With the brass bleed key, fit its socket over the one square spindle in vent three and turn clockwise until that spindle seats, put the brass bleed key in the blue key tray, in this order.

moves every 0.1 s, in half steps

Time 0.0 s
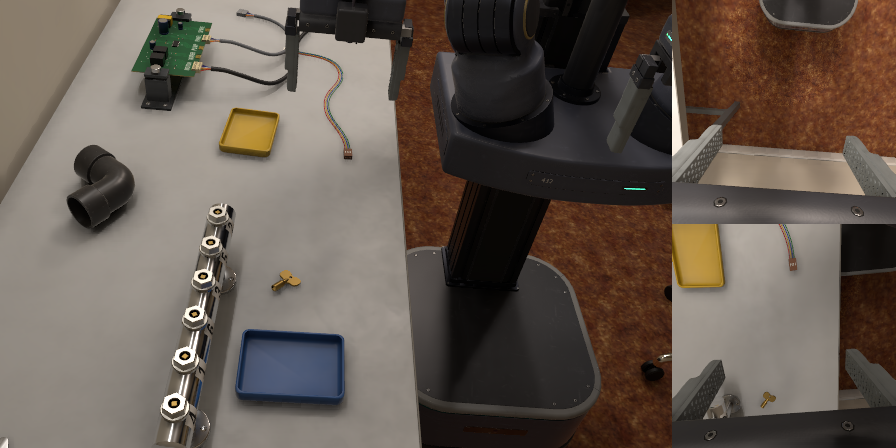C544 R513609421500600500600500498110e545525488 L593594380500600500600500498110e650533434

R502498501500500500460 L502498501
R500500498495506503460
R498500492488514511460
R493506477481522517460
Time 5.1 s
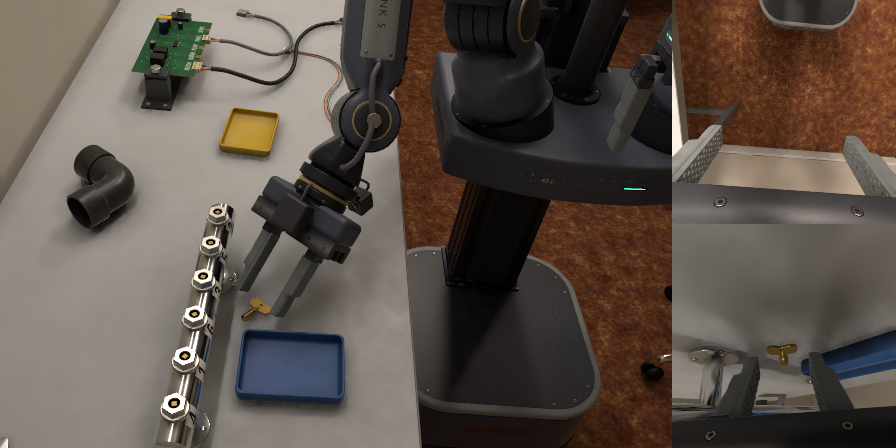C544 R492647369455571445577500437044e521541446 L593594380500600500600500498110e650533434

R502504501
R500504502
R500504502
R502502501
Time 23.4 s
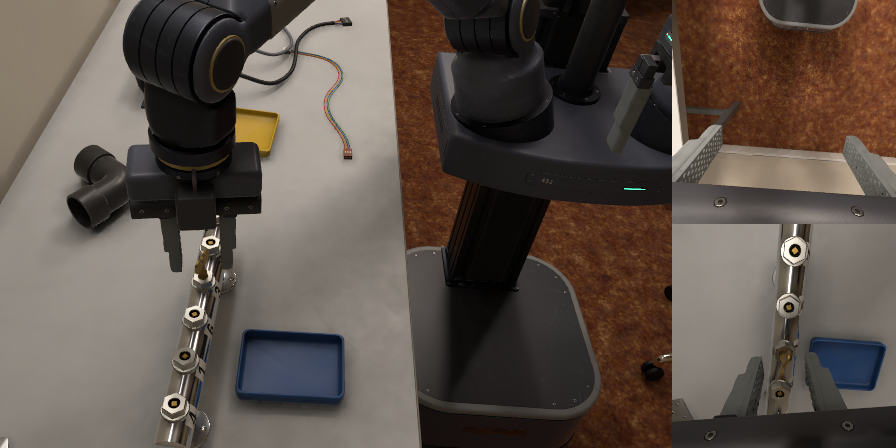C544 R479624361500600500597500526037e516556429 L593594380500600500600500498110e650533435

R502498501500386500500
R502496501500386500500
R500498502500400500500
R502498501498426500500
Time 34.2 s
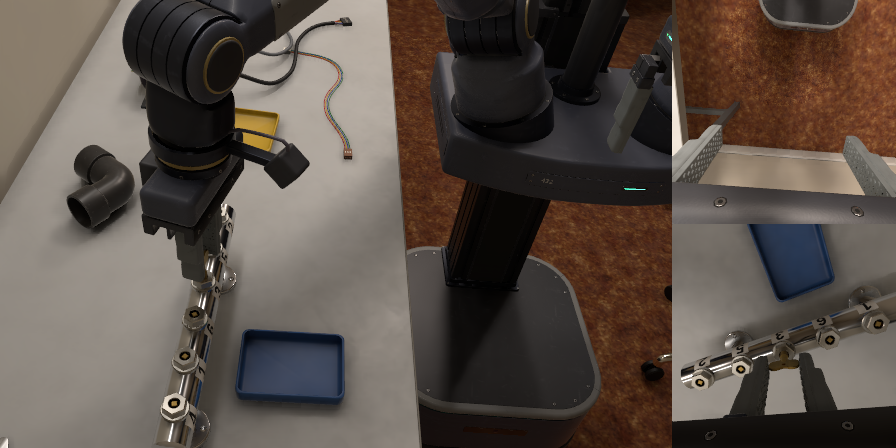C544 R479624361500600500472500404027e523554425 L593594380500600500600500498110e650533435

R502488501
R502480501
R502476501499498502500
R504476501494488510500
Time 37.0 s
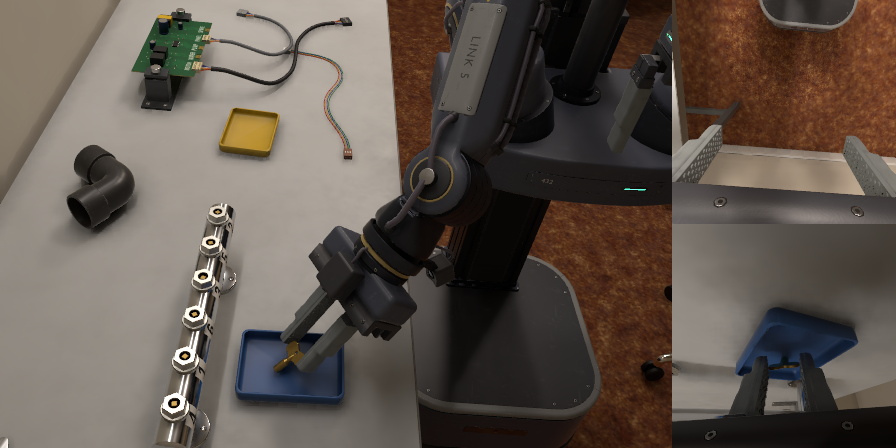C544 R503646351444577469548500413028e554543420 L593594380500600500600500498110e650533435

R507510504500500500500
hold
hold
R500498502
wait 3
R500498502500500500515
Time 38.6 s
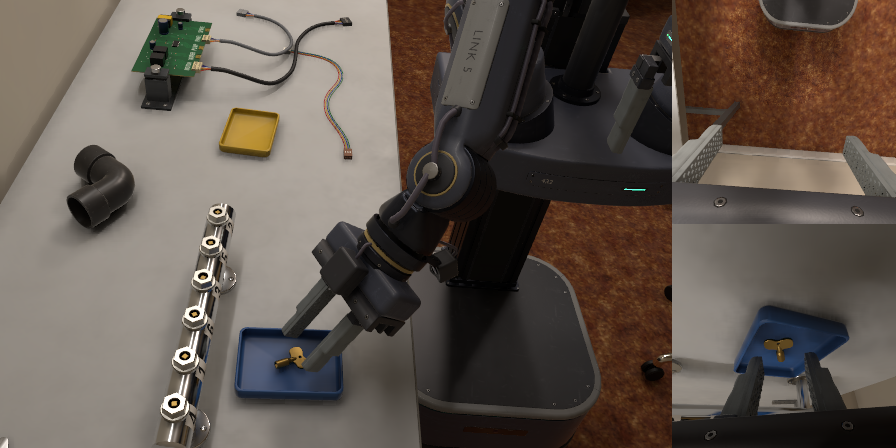C544 R504643351444577469548500412037e555542421 L593594380500600500600500498110e650533435

R510424506
R514416509
R519416512
R521424512
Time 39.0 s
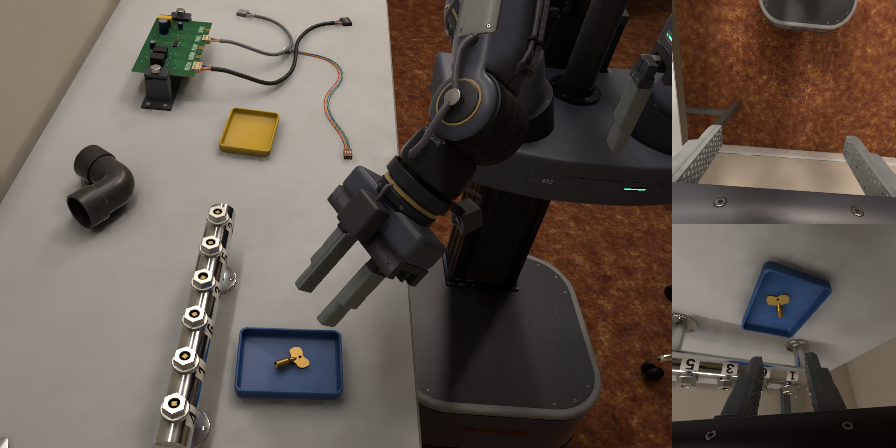C544 R507625353444577469548500412037e552535432 L593594380500600500600500498110e650533435

R521438512
R514456509
R508482506
hold
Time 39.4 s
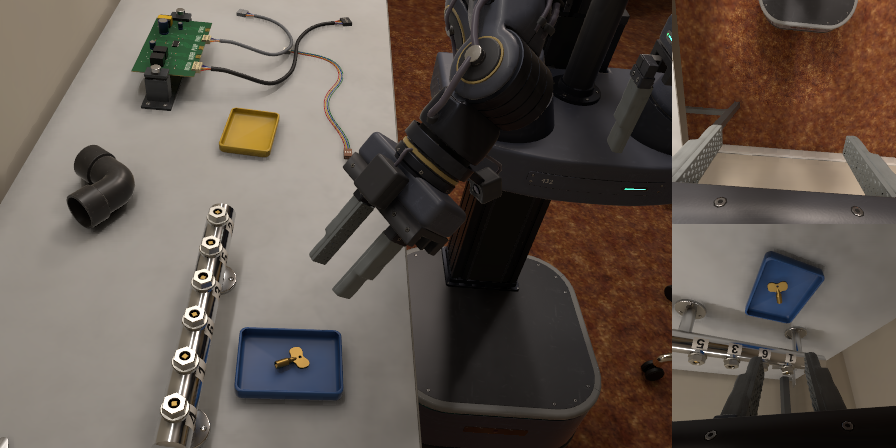C544 R510618354444577469548500412037e552532438 L593594380500600500600500498110e650533434

hold
R502498501
hold
hold
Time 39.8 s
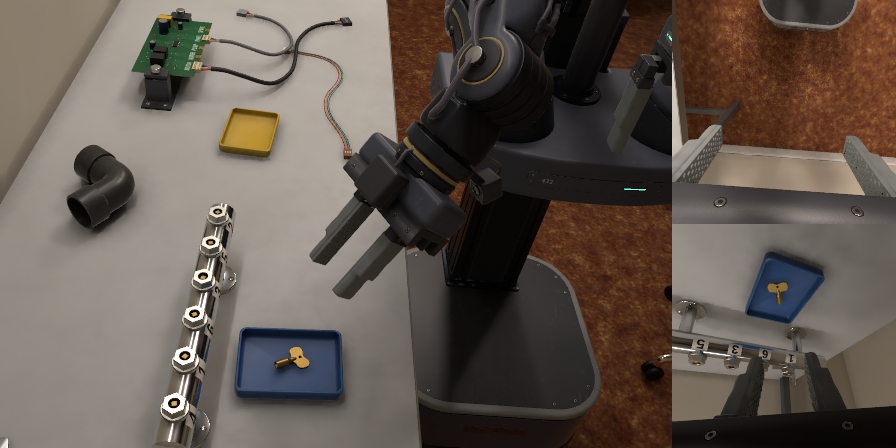C544 R510618354444577469548500412037e552532438 L593594380500600500600500498110e650533434

hold
hold
hold
hold
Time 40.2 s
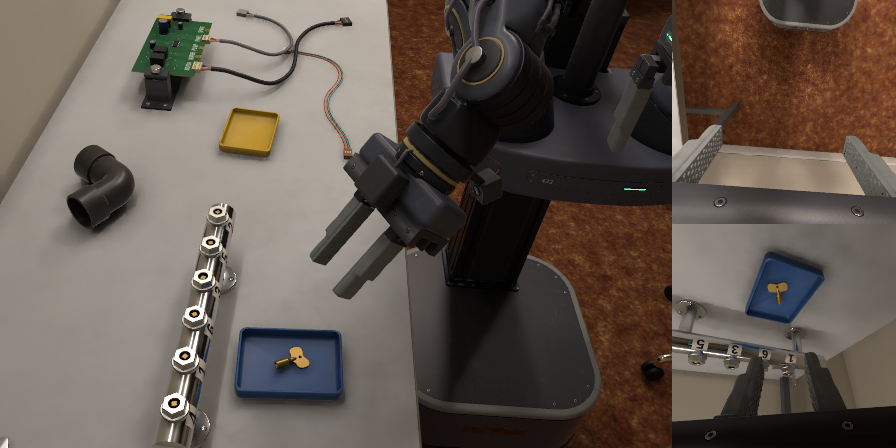C544 R510618354444577469548500412037e552532438 L593594380500600500600500498110e650533435

done
